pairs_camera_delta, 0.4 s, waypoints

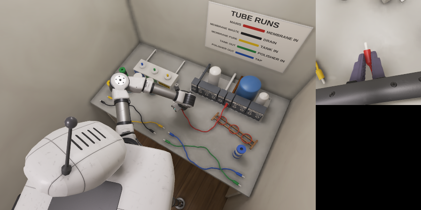R 121 -2 1243, -17 10 98, 77 -61 20, 13. Base. Camera 1993, -15 -46 -87

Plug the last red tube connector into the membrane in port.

position x=+51 y=-17 z=-13 rotation rx=+5.1 ry=+15.6 rz=+28.8 grip=-13 | base forward=+0 left=+0 turn_left=+0.0
